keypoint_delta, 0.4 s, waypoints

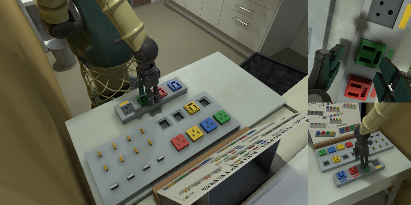R -47 627 550, -1 100 0, -52 0 86, 64. Camera 705, -3 77 63, 100 4 0

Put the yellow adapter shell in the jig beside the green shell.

R660501465
